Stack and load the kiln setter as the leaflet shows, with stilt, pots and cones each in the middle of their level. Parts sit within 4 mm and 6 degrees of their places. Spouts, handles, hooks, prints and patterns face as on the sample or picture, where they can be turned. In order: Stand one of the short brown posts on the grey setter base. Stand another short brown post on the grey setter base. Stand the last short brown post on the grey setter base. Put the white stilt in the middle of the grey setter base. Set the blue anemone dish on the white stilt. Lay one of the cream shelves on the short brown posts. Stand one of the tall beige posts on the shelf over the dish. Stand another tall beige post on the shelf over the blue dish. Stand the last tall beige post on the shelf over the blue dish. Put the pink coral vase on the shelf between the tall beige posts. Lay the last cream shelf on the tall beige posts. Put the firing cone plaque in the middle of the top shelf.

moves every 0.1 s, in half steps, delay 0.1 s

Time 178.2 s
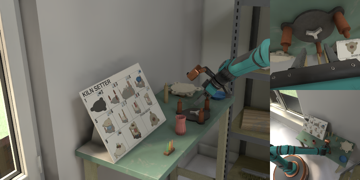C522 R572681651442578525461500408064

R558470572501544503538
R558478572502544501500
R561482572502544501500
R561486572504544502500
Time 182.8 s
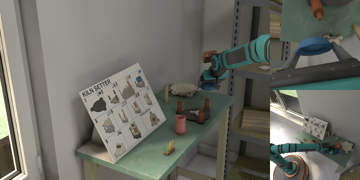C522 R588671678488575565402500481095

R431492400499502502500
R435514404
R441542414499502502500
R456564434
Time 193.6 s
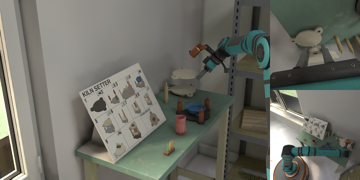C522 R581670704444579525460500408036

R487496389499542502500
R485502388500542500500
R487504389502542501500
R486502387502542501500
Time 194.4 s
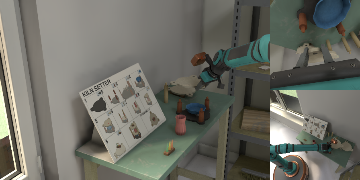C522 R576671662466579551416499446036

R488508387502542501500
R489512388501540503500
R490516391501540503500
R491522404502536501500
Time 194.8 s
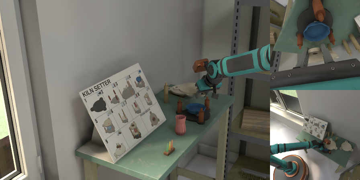C522 R574674642481579558405499469036

R492526421502530501500
R495526446500520500500
R497524470
R500514487
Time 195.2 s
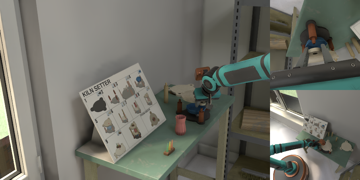C522 R573678631489579560401500483036

R501506494502502501500
hold
hold
hold
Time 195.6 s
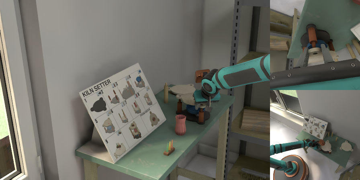C522 R573680630490579560401499484036

R502506501503500499500
R502518501
R502526501
R502524501
R503520499
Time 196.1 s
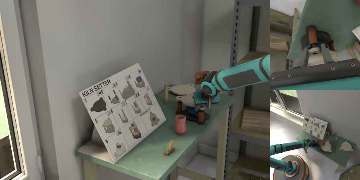C522 R573683630490579561401500484036

R501514498
R501508498
R500502500500500500520
hold
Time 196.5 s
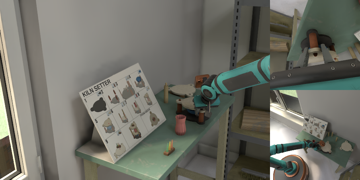C522 R573687630490579561401500484036

hold
hold
R502496496
R504482487
R504466478
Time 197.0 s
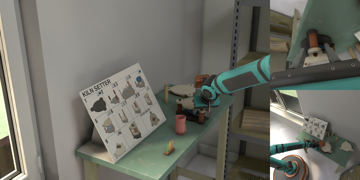C522 R573687631490579561401500484056

R497444483
R486436502503500499496
R465446541
R447468577503502499500
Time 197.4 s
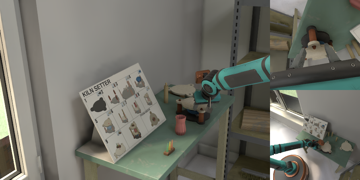C522 R572679628490579561401500484052

R434484601504502502500
R431492607504502502500
R431492607505502503500
R431492607506502501500
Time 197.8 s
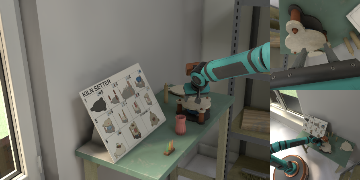C522 R560675647491578562401500485052

R431494607
R431496607504502500500
R434498606504504502500
R437500603505504503500
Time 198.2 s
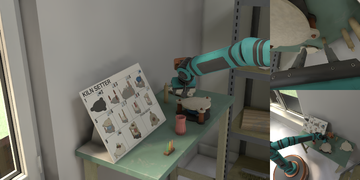C522 R549674664492576564401501487052

R445500591
R456504577504500500500
R469506556
R482508538
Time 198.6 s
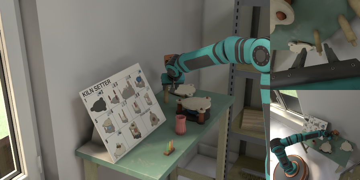C522 R538675681493575566401500488052

hold
R499500506
hold
hold
R501506507
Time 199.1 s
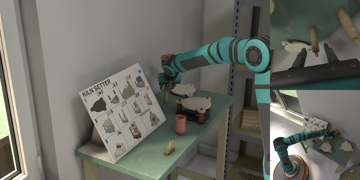C522 R536676686493575566401501488052

R498516517502502501500
R499528526
R498532528
R499530526
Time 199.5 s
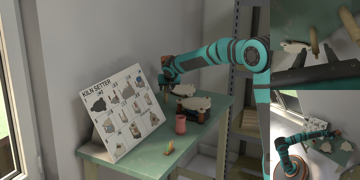C522 R535679689493574567401500489052

R498526523499500502500
R498520519
R500512513
R502506505
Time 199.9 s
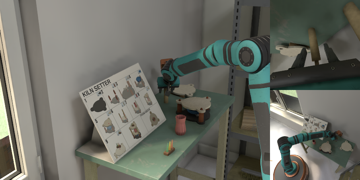C522 R535685693492574566401500489052

hold
hold
hold
R501498498500500500460
R501498498500500500460
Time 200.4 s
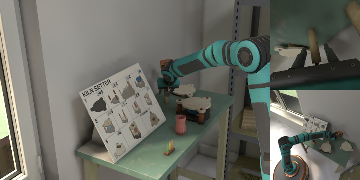C522 R535686694492574566401500489052

R501498498500500500460
R503496499500500500477
hold
hold
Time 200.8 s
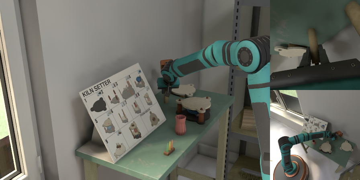C522 R535686694492574566401500489022

R501486498
R501468498
R504444491500498500500
R510422474500494500500
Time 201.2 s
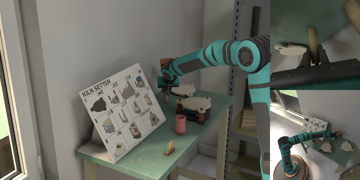C522 R535683694493575566401500489023

R520408454502486501500
R529404432502480501500
R535410419500476500500
R536414411500474500500
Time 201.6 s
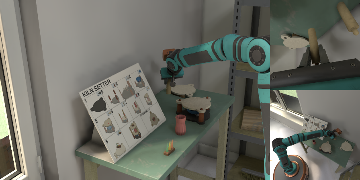C522 R538668685487574566402500480023

R536420406500474500500
R537426405500472500500
R534444410500474500500
R532474420499476502500
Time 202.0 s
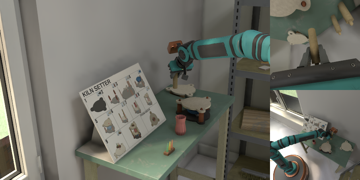C522 R545654669476574563407500464023

R524502441497482501500
R515520465
R507520486
R502512496
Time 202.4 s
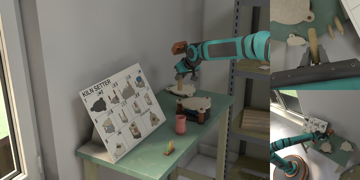C522 R549655659470574559411499455023

hold
hold
hold
R501514498503500499500
R502530496
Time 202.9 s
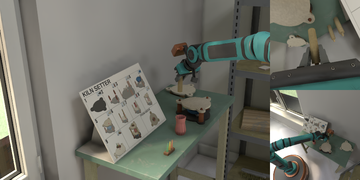C522 R549656659470575559411500455023

R500544496
R499542497
R501538498
R501532498
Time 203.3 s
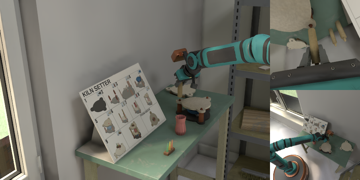C522 R549663659470574560411500455023

R502524496
R501516498
R501506498
R501502498500500500525
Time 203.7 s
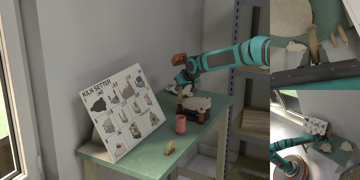C522 R549668659470574560411500455023

hold
hold
hold
R502494496
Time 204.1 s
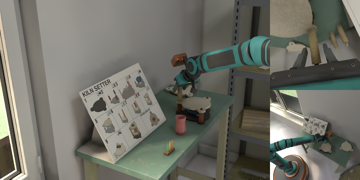C522 R549668659470574560411500455048

R509480486
R513466473
R515454460491504496500
R511452454481508493500
